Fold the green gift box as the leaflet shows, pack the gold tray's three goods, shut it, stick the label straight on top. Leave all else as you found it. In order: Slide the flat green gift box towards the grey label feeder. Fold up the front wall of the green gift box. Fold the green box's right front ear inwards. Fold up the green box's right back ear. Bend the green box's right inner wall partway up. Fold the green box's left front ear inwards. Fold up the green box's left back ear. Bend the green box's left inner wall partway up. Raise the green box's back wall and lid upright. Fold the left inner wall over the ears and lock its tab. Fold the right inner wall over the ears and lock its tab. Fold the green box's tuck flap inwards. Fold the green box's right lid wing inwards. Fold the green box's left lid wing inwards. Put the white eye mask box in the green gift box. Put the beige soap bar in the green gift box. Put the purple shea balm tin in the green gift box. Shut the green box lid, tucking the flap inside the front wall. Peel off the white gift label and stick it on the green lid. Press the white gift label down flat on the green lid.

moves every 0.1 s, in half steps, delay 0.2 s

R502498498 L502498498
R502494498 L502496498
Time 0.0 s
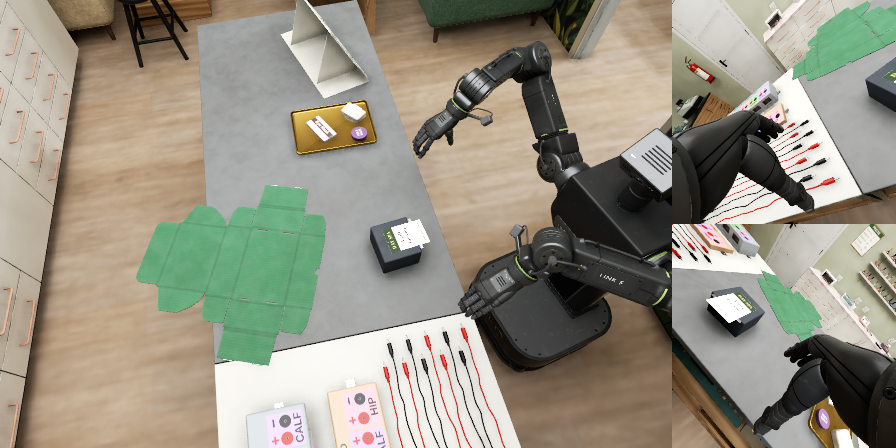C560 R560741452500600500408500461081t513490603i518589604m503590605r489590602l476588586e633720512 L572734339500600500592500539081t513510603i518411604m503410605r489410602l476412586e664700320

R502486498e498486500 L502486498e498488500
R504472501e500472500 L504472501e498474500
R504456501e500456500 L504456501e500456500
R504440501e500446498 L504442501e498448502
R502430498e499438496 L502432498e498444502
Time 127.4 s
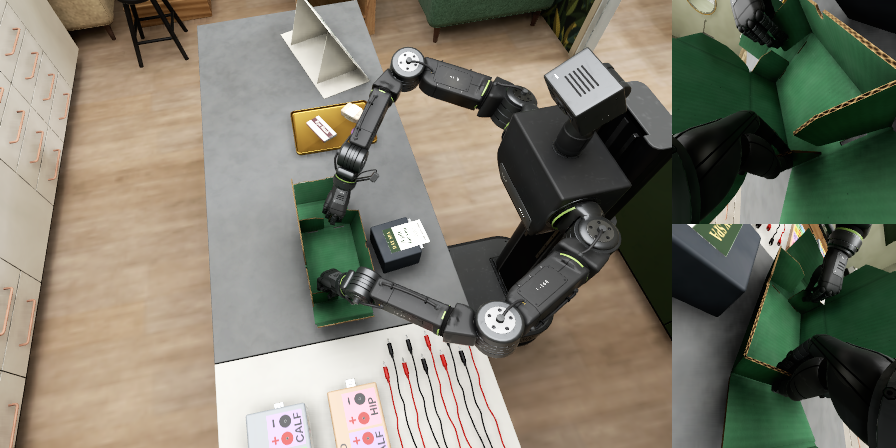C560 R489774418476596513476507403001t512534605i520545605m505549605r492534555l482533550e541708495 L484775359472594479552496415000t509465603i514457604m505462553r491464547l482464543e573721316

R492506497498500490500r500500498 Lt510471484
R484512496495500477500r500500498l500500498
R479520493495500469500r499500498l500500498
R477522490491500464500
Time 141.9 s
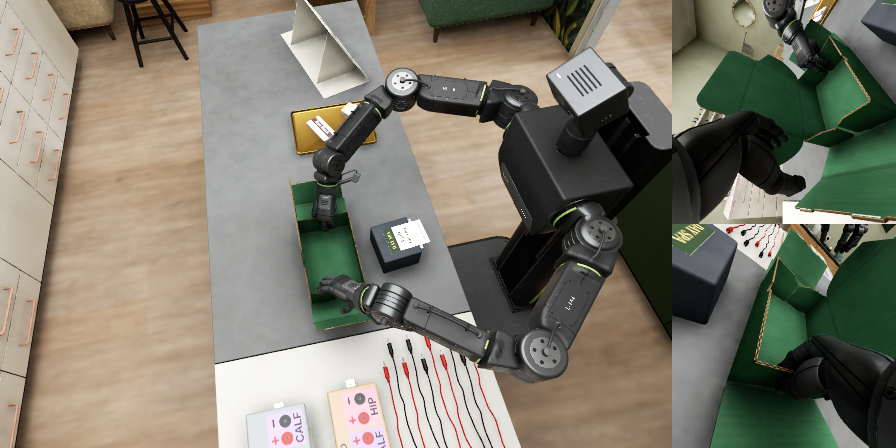C560 R484779415502600505479505402000t509536604i519541604m505549606r491537547l482534541e537719487 L490748344458590489556516419050t513492604i518429605m503429605r490429602l477428592e588720303

L458500500
L468500499
L484500500l499499500
L515498494510506498500
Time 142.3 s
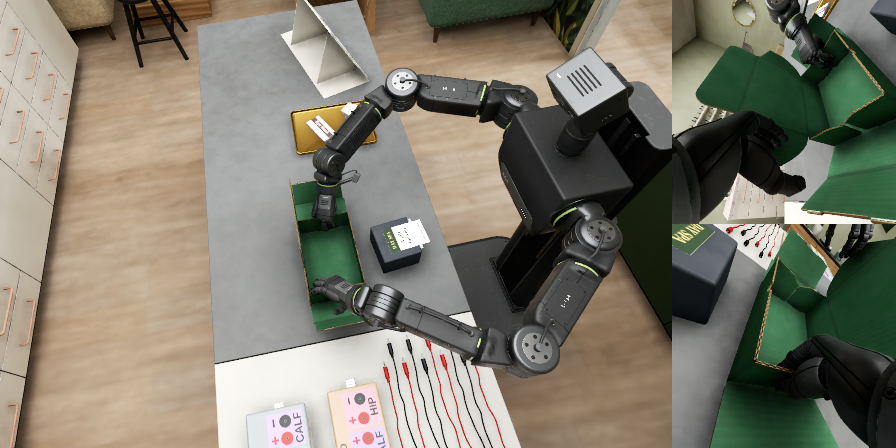C560 R484779415502600505479505402000t509536604i519541604m505549606r491537547l482534541e537719487 L485747343458590489556516419050t513492604i518429605m503429605r490429602l477428592e584720305

L545496487521512495500
L568492480529518492500
L572492477532520491500
L555494484525514494500
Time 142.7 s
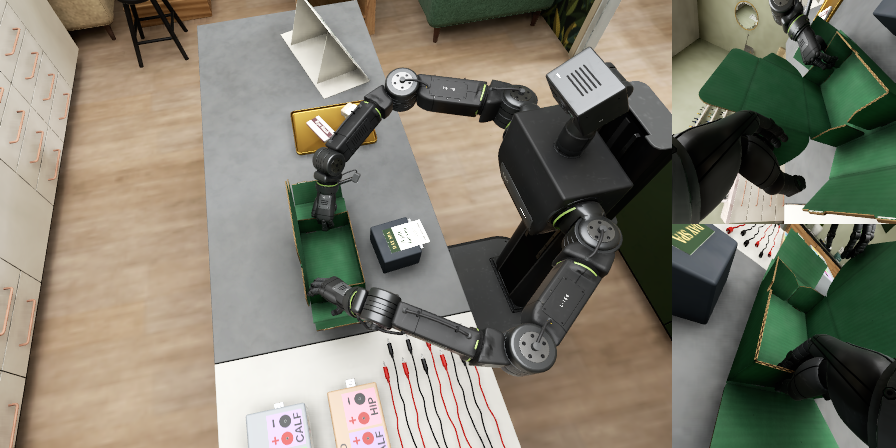C560 R484779415502600505479505402000t509536604i519541604m505549606r491537547l482534541e537719487 L486747343458591494554519418050t513492604i518429605m503429605r490429602l477427592e585721305

hold
L510498498507504497500
hold
hold
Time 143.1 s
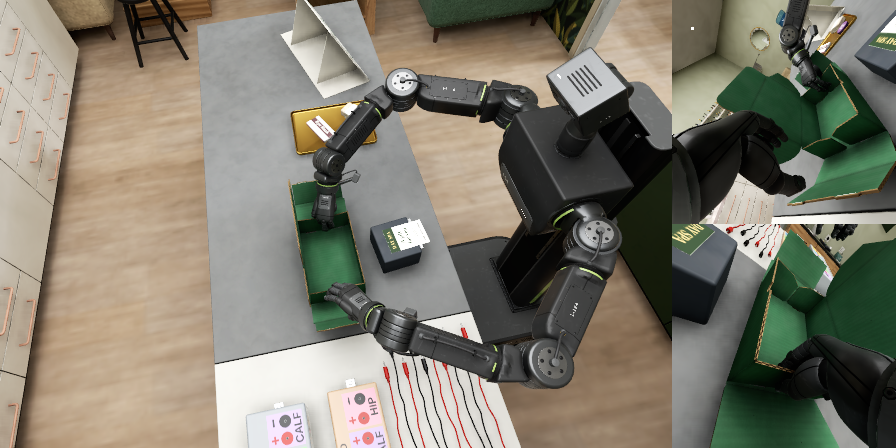C560 R484779415502600505479505402000t509536604i519541604m505549606r491537547l482534541e537719487 L495746340461592510548529417050t513492604i518429605m503429605r490429602l477427592e592725300

hold
L510512459517502505500
L523522416535504507500e546536479
L532536383549504511500
